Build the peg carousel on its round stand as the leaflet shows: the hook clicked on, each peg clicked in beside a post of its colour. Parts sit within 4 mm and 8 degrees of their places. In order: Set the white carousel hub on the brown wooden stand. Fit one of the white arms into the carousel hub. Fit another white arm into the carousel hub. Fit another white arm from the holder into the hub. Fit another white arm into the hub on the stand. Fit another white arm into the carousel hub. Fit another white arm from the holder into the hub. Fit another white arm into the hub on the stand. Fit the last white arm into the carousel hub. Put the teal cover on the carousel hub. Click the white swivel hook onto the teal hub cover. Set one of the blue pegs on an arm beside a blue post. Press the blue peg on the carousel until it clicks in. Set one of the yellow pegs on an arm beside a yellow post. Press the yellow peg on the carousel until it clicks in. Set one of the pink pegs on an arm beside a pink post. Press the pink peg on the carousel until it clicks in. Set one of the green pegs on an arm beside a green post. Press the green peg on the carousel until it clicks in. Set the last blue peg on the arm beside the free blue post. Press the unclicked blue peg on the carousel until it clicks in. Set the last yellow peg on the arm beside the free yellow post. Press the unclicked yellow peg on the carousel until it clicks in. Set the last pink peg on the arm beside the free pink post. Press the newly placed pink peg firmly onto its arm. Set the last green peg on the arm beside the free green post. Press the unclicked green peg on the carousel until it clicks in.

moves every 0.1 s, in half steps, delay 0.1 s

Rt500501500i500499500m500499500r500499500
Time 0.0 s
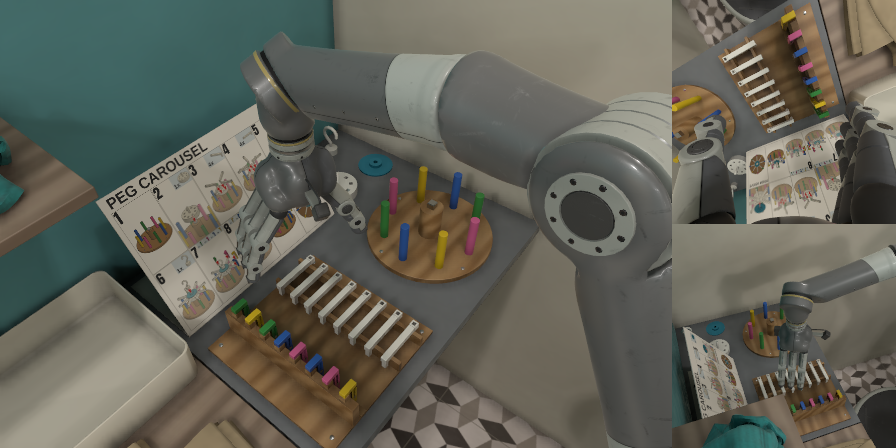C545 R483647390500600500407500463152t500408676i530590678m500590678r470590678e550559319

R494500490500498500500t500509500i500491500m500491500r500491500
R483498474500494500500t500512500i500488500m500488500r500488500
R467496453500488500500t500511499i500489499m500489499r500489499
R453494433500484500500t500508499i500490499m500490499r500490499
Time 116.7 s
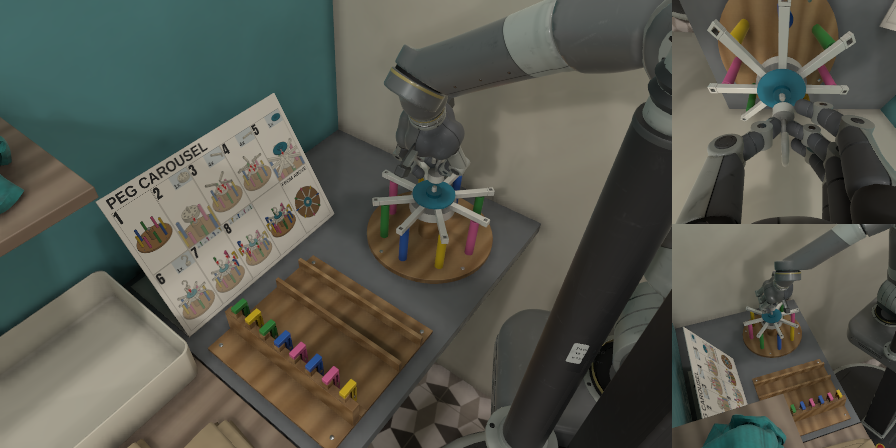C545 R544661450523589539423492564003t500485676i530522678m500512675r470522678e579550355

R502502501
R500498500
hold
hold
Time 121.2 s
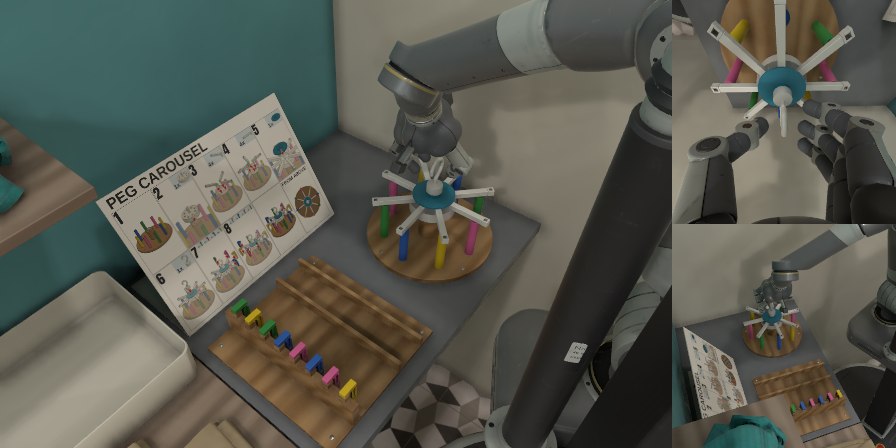C545 R543656450525589538426493566039t500467676i530532678m500529678r470531678e579550355

R449458445501528514500t500501500
R431482427502534517500
R425496422500532516500m500501500
R426502420499532513500
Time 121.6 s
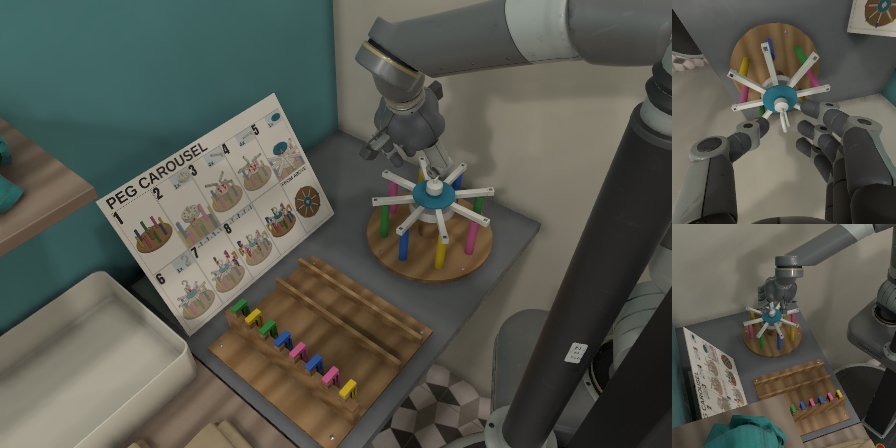C545 R532648438523591534442485580038t500468676i530530678m500529678r470530678e584549352

R426500420499532513500
R426500420501530514500
R426502420500530516500
R424500421498532515500
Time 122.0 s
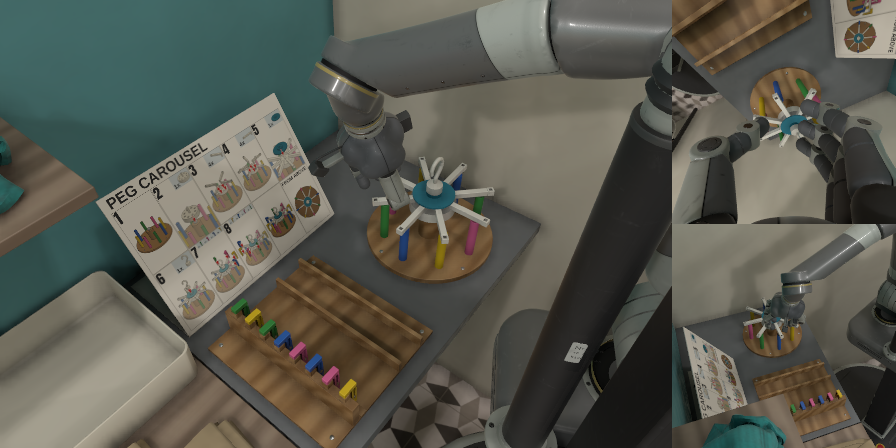C545 R515648420520593529465479591038t500468676i530530678m500530678r470530678e580550350

R425500422497532512500
R425500422497532512500
R426500420499532513500
R426500420499532513500
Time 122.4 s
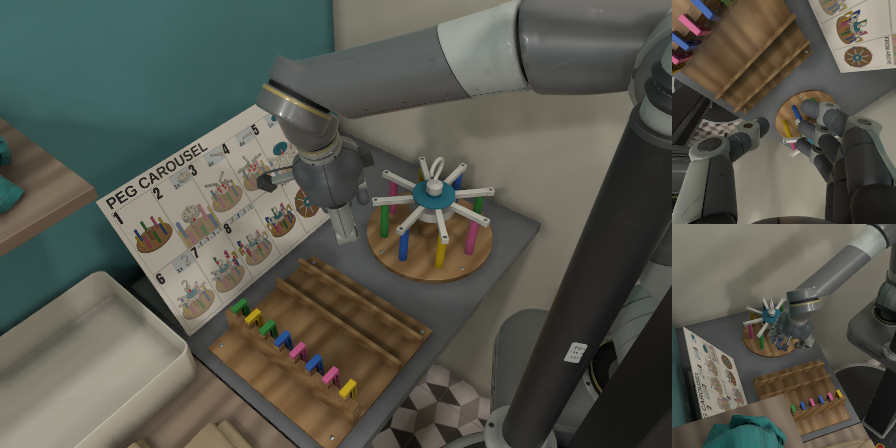C545 R498648402517596524491478597038t500468676i530530678m500530678r470530678e573551349

R428500421497532512500e466512499
R427502423497532512500e465512500
R427504423497532512500e461514503
R427516423496536511500
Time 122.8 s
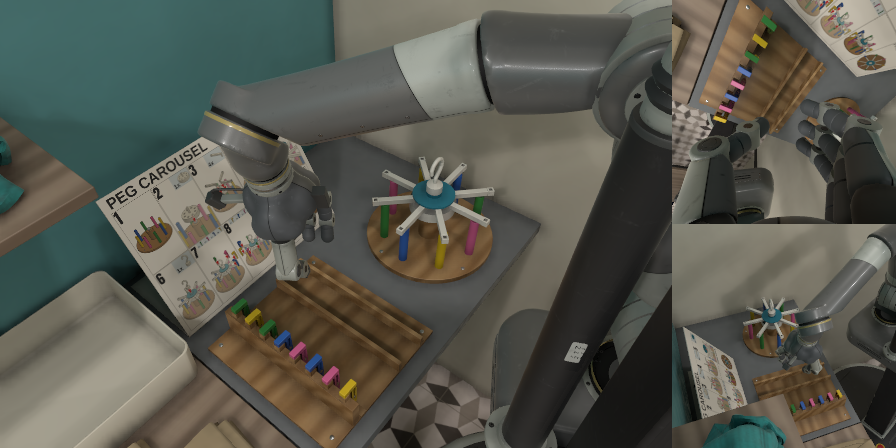C545 R482648384514597519517479596038t500468676i530530678m500530678r470530678e565554348

R435532429495540513500
R450562447496540514500e462520506
R469586466496540514500e467518513
R486598487496536511500
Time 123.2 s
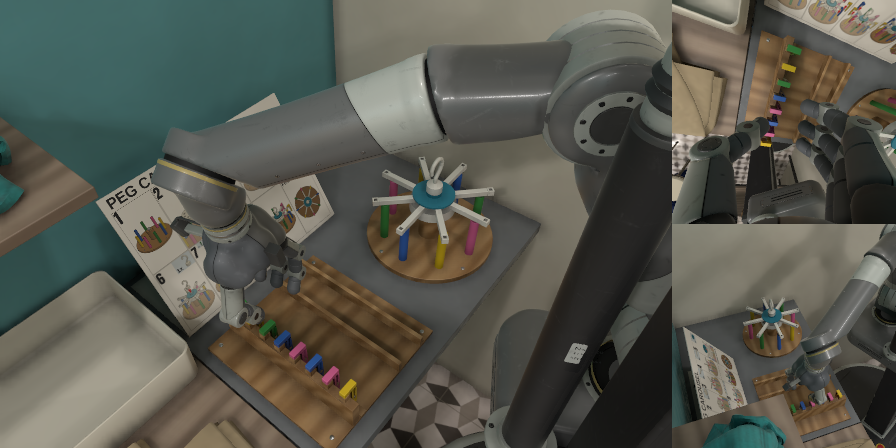C545 R469658370510599513547484587038t500468676i530530678m500530678r470530678e555558348

R498594496495530509500
R503574502496520507500
R502552504498510503500
R503526502
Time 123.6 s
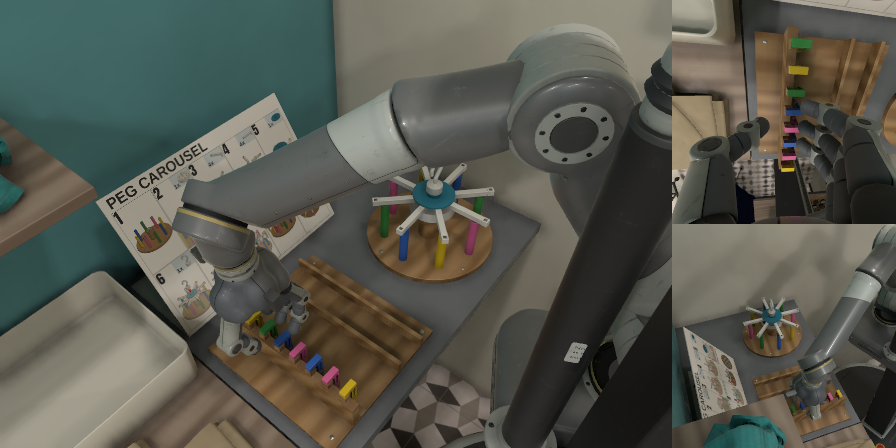C545 R467677369508599508564489576038t500468676i530530678m500530678r470530678e549562350

R502508501
hold
hold
Rt500508500i500507500m500507500r500506500
Rt500509500i500510502m500510502r500509502
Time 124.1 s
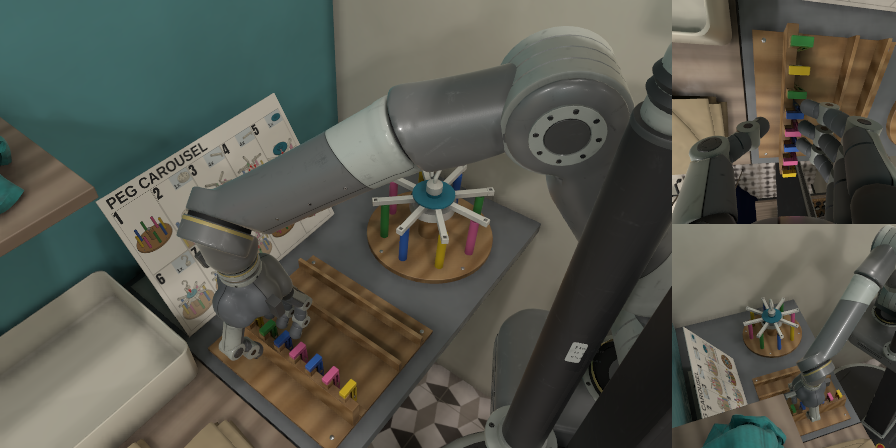C545 R468679369507599508564489576038t500468676i530530678m500530678r470530678e548562350

Rt500509500i500510502m500510502r500509502
Rt500510499i500509501m500509501r500509501
Rt500510499i500507500m500507500r500507500
Rt500511498i500507499m500507499r500506499
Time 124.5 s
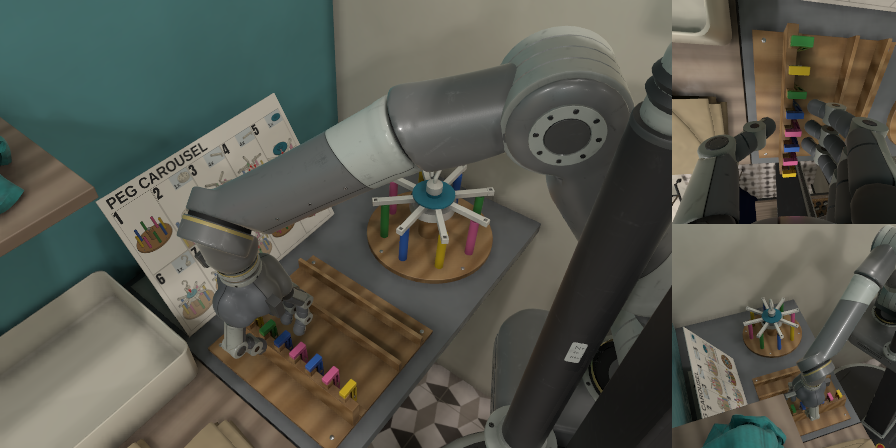C545 R468679369507599508564489576039t500478676i530540680m500541680r470539680e548562350

Rt500511498i500507499m500507499r500506499
Rt500510498i500507499m500507499r500506499
Ri500507499m500507499r500507499
Ri500507499r500507499
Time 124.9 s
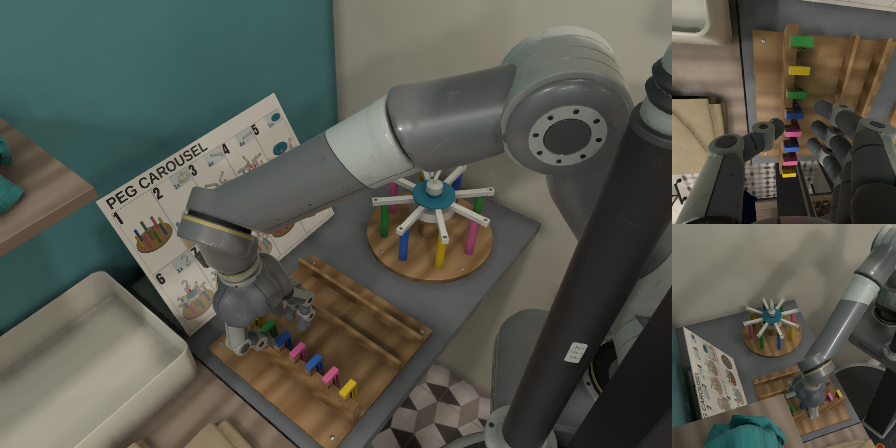C545 R468679369507599508564489576036t500490674i530549679m500549679r470547679e548562350

Rr500507499
Ri500503500
R500502500m500501500r500503500
R500516500
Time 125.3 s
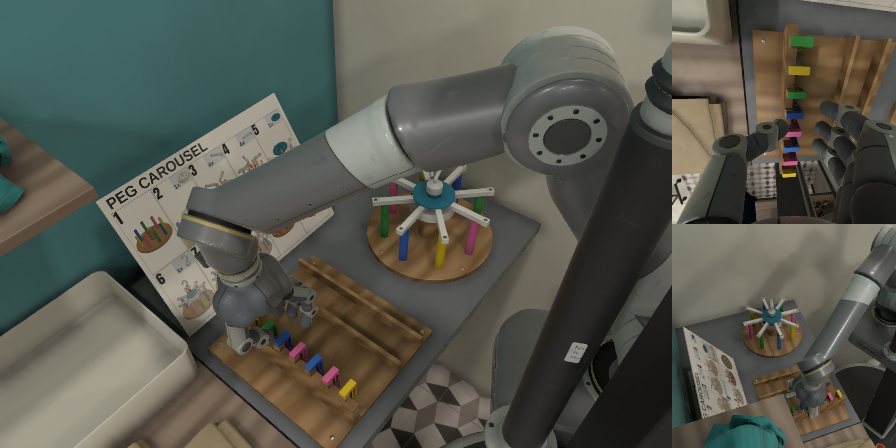C545 R468679369507599508564489576037t500494673i530556678m500554678r470555678e548562350

R500530500
R500534500
R500528500501500503500
R500522500
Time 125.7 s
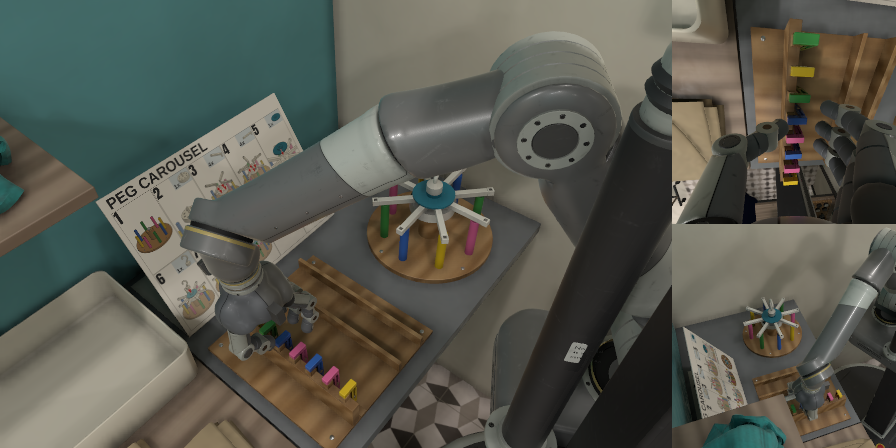C545 R467684369508599508564489576037t500494673i530556678m500554678r470556678e546564351

R501518498
R503512499
hold
hold
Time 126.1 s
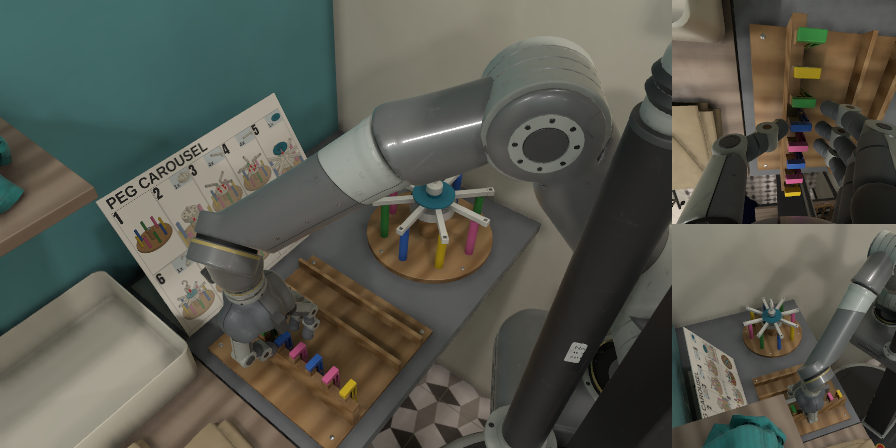C545 R468688369506599509564489576037t500494673i530556678m500554678r470556678e545565351

hold
Rt500507496m500491500
hold
Rt500506496m500491500
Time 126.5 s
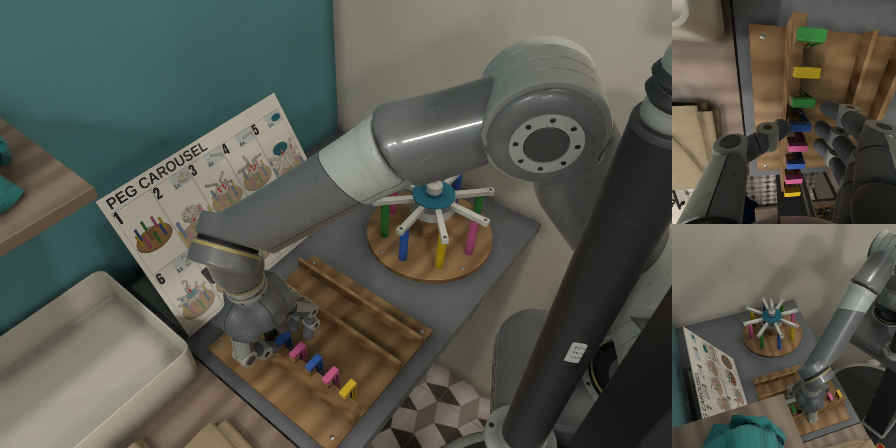C545 R468688369506599509564489576030t500497671i530556678m500550678r470556678e545565351

Rt500504497m500492500
Rt500504497m500491499
Rt500504498
Rt500505498
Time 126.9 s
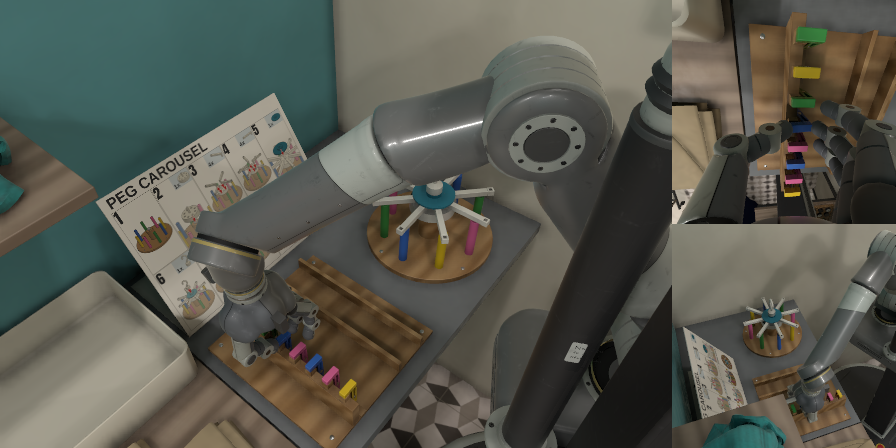C545 R468688369506599509564489576025t500499669i530556678m500548678r470556678e545565351

hold
Rt500505499
hold
hold
hold
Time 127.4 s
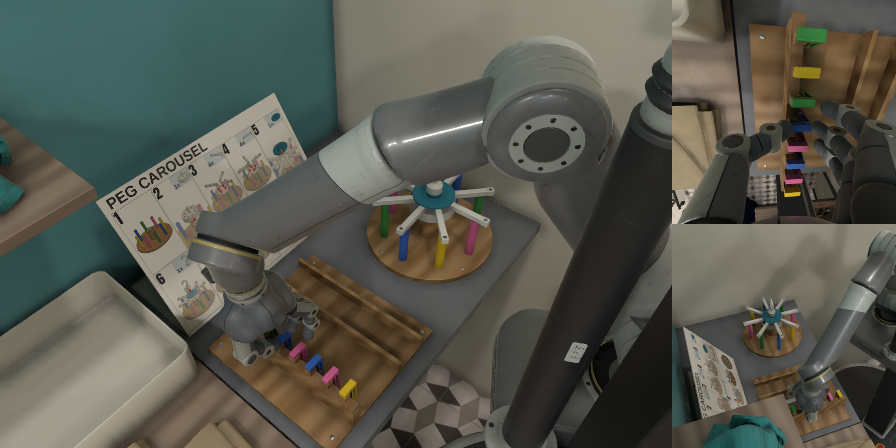C545 R468688369506599509564489576025t500500671i530556678m500548678r470556678e545565351

R500478500
R500454500
R500424500
R502406501
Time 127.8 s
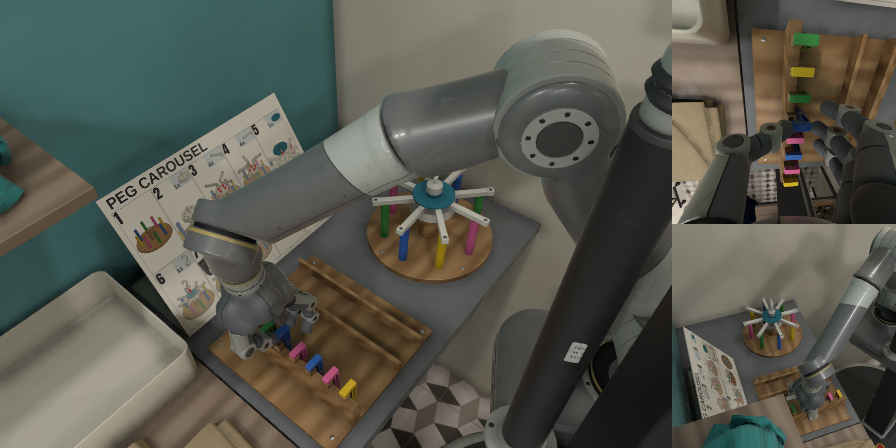C545 R468681369506599509564489576025t500500671i530556678m500548678r470556678e547563350

R506396510501500498500
R515398522
R528412547
R546436568
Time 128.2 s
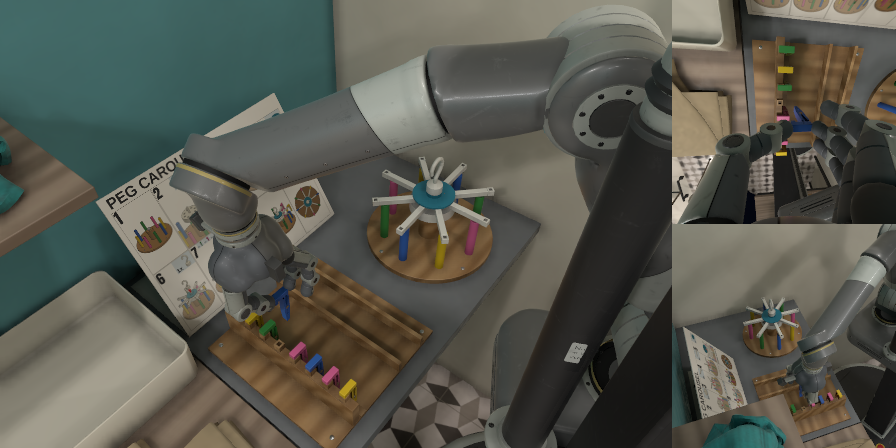C545 R470659373506599509564489576025t500500671i530556678m500548678r470556678e556558349

R555464585502500497500
R558486592
R560496591
R564498593
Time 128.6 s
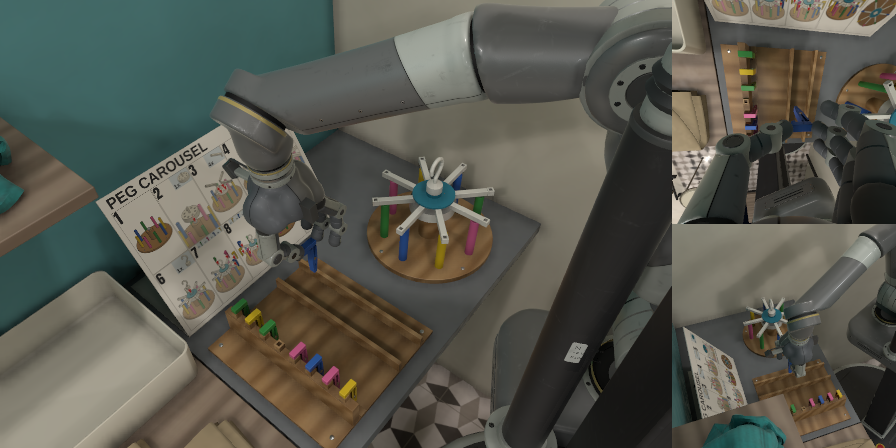C545 R482652391507599510564488576025t500500671i530556678m500548678r470556678e565554352

R564500593501500498500
R563500590
R566500589
R570500587503500499500
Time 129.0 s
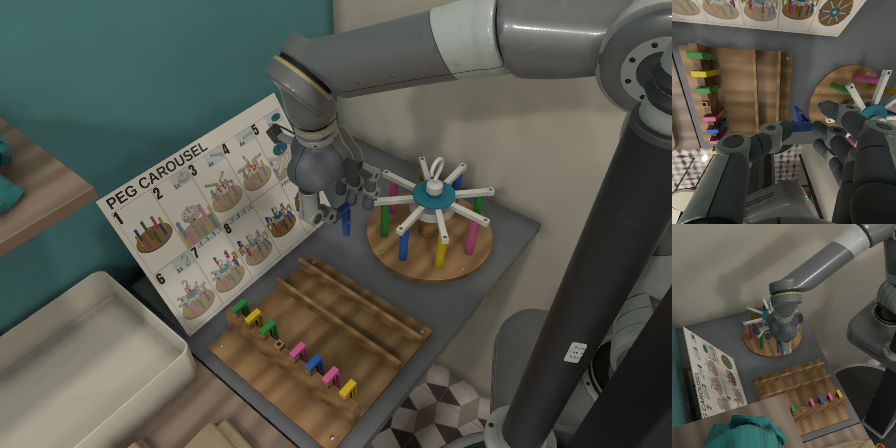C545 R496652412508599510564487576025t500500671i530556678m500548678r470556678e571553356

R573500585
R574500583
R578498580501500498500
R580498577502500497500
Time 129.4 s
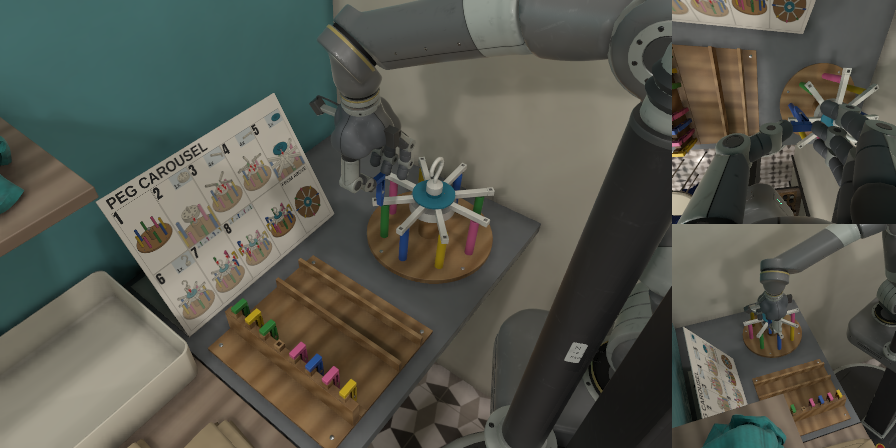C545 R513652431508599511564487576025t500500671i530556678m500548678r470556678e575552359

R581500575
R582500573503500499500
R586500571
R589500570e506502513
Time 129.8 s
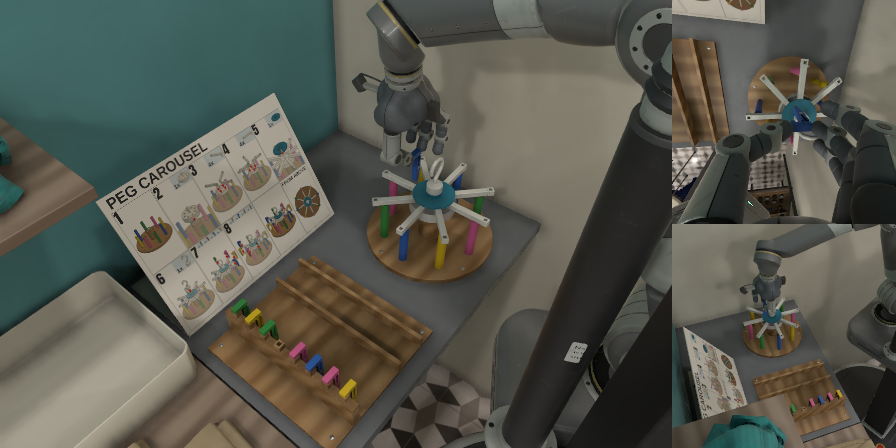C545 R531652447509599512563485576025t500500671i530556678m500548678r470556678e578552363

R587500569503500499500
R585500568
R588504568
R583514565502500497500
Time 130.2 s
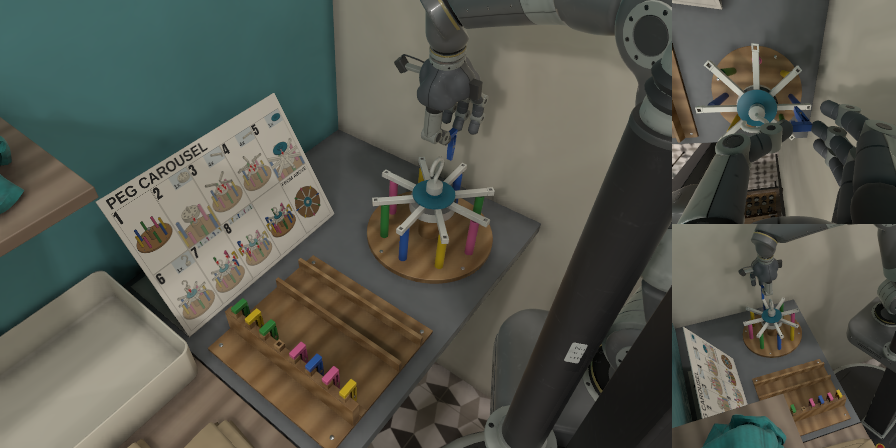C545 R550652463509599513563484576025t500500671i530556678m500548678r470556678e580553367

R552538542
R520560517
R505566503
R500560500
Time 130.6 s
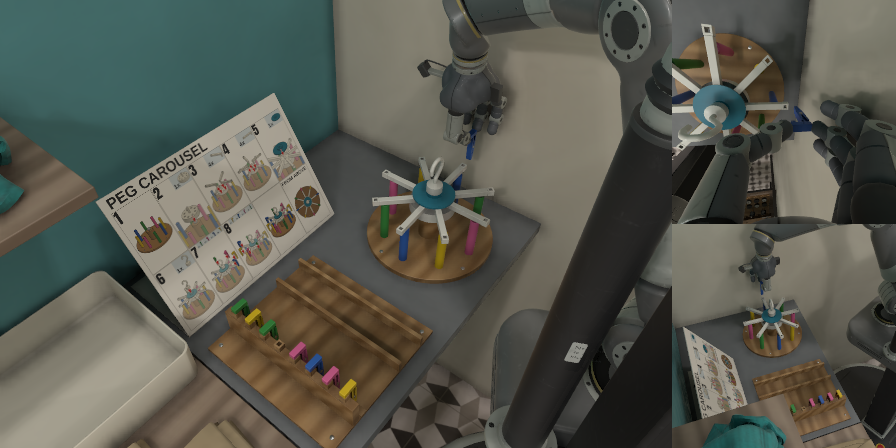C545 R560662470510599513563484576025t500500671i530556678m500548678r470556678e579555374

R500550500
R499540497
R498522499
hold
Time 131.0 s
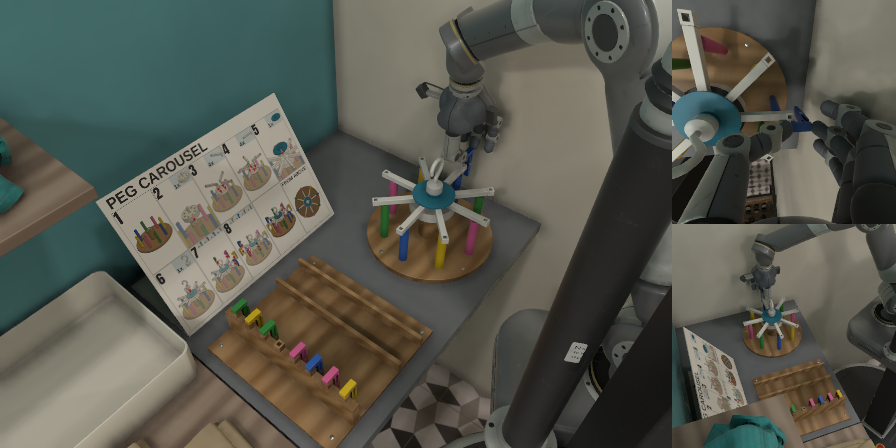C545 R560672470511599513563483576025t500500671i530556678m500548678r470556678e577557377

R501500498
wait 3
R500500500
hold
hold
R499502502
R496506502499498502500
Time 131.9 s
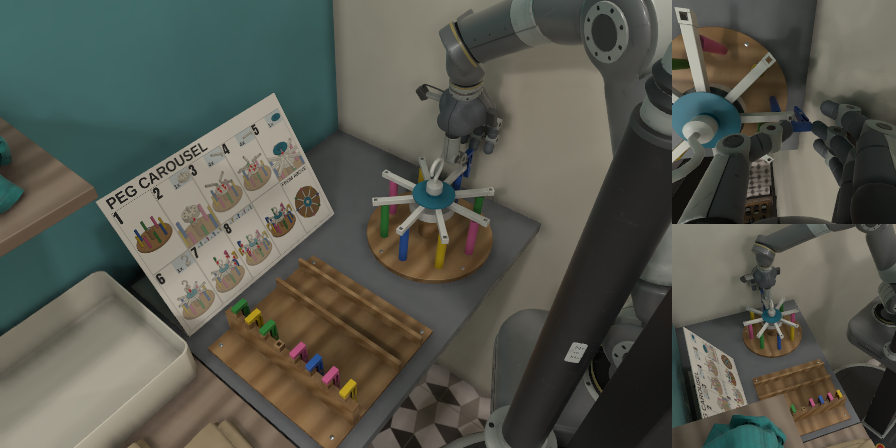C545 R560673470511599513563483576025t500500671i530556678m500548678r470556678e576557377

R495508501
R497508501
R500506500
R503506499
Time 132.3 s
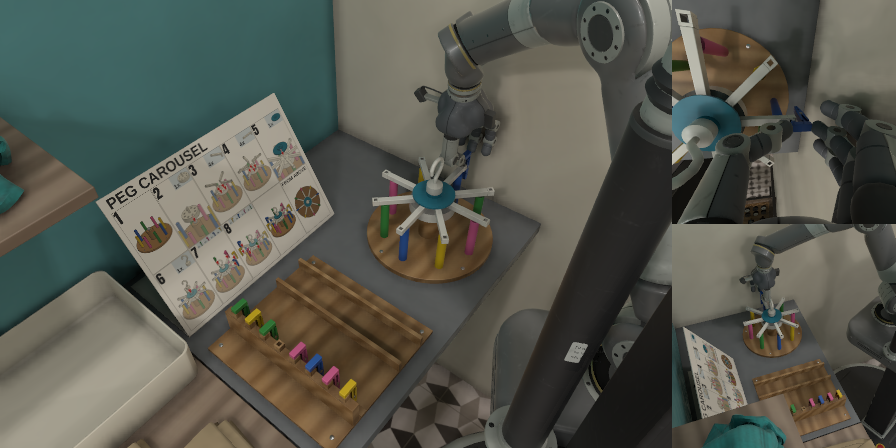C545 R559674471510599513563484576025t500500671i530556678m500548678r470556678e576558379

R503506499
R501506498
R500504500
R503504499500502500500
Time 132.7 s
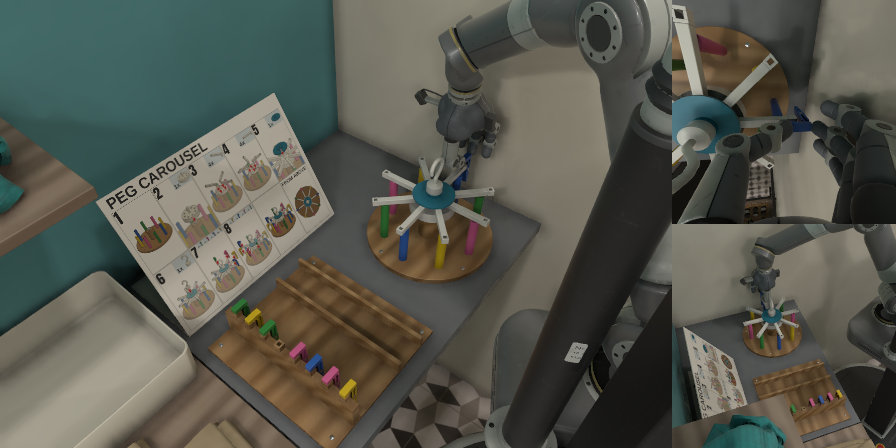C545 R560676470510599513563484576025t500500671i530556678m500548678r470556678e576558379

R504502498
hold
hold
hold
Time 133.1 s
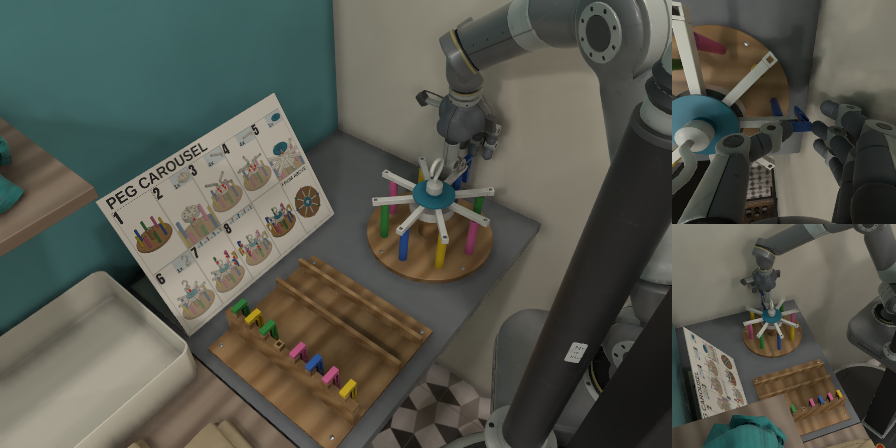C545 R560676470510599513563484576025t500500671i530556678m500548678r470556678e576558379

Rt500497502m500507500
Rt500495503m500509500
Rt500494503m500510500
Rt500494503m500503500
Rm500497500
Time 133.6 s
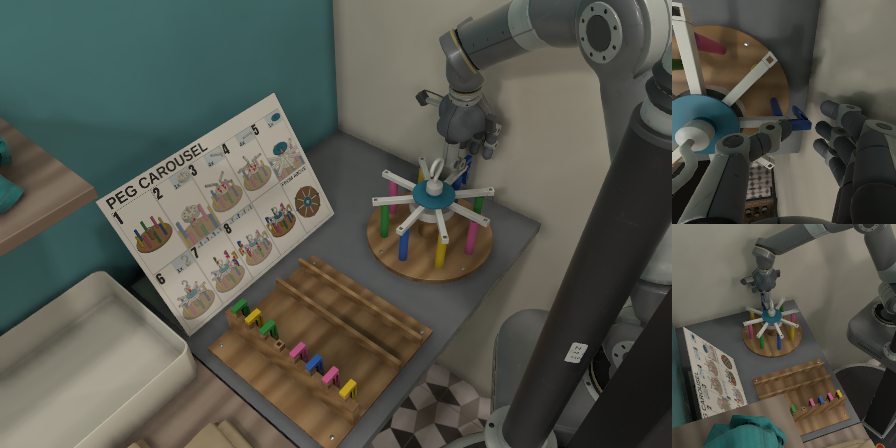C545 R560676470510599513563484576034t500498672i530556678m500556678r470556678e576558379

Rt500496501m500495500
Rt500498501
Rt500499500
Rt500501499
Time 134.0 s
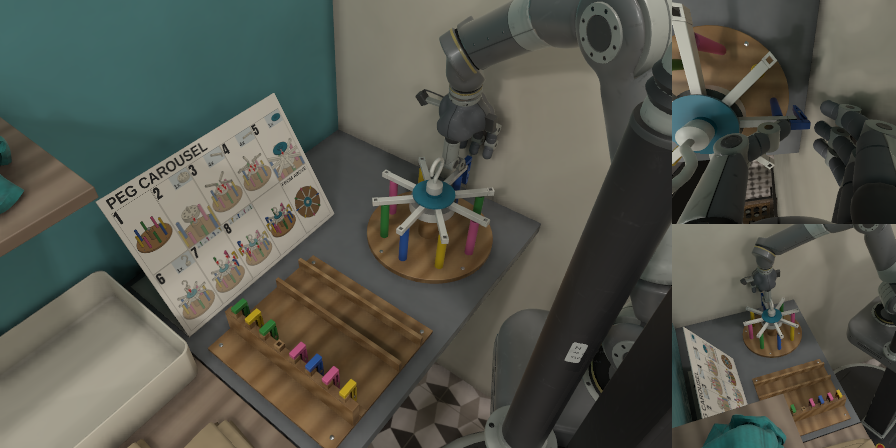C545 R560676470510599513563484576033t500497672i530556678m500553678r470556678e576558379

Rt500502499
Rt500503499
Rt500503499
R500498500
R500486500t500500501
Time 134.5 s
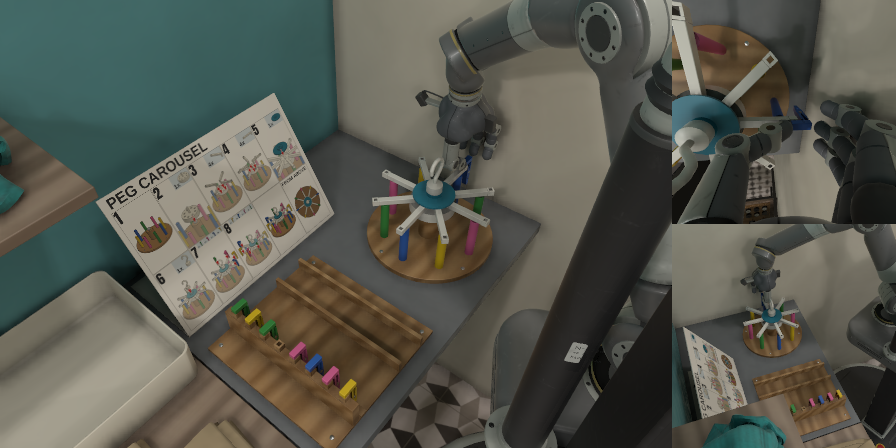C545 R560676470510599513563484576029t500500671i530556678m500553678r470556678e576558379

R500474500t500498501
R500468500t500497502
R500472500t500497501
R500484500
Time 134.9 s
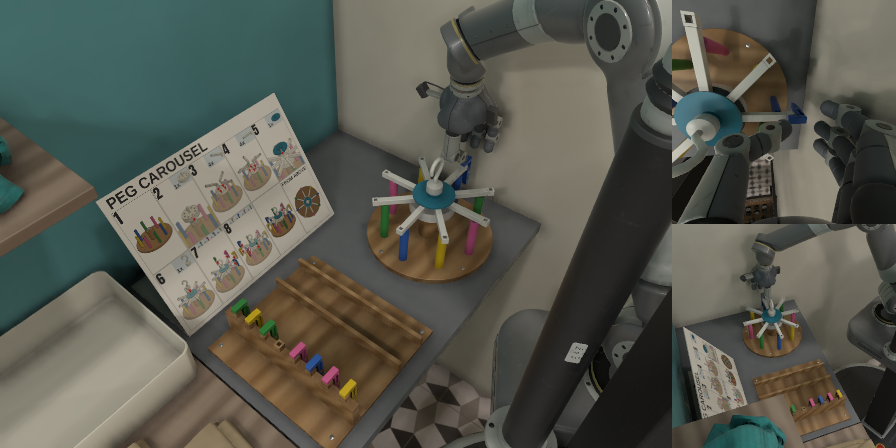C545 R560671470510599513563484576031t500498672i530556678m500553678r470556678e577557377

Rt500498500
hold
hold
R502500501496502502500t500484504i500496500m500496500r500496500
R502500501495502504500i500488500m500488500r500488500
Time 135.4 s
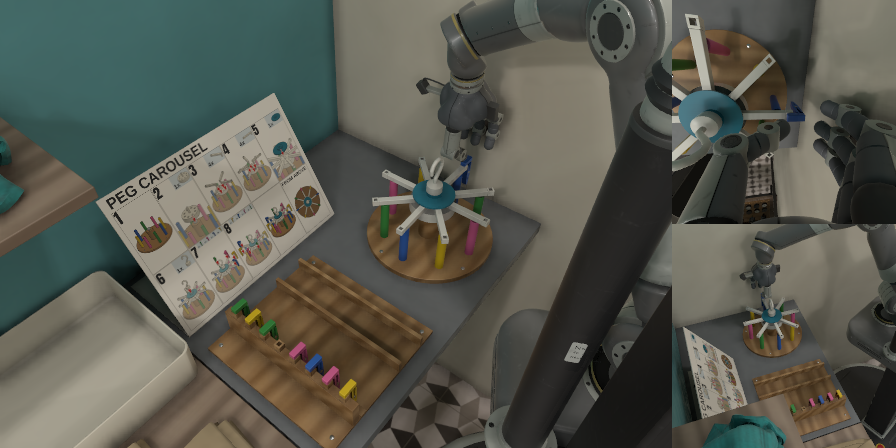C545 R560669470510599513563484576033t500496672i530556678m500553678r470556678e577556377

R501502503495500504500i500488500m500488500
R502502501495500504500t500494501i500488500m500488500r500488500
R502502501495500504500i500488500m500488500r500488500
R502500501495500504500i500488500m500488500r500488500
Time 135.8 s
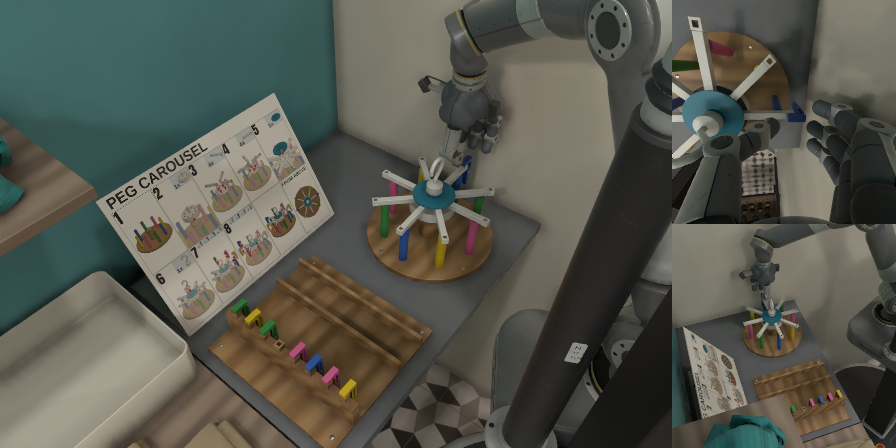C545 R560670470507599509564489576035t500482676i530544678m500540678r470545678e578557378

R502500501495500504500i500488500m500487500r500488500
R502502501495500504500i500487500m500487500r500487500
R502502501496500502500i500487500m500488500r500487500
R502502501496500502500i500488500m500494500r500487500
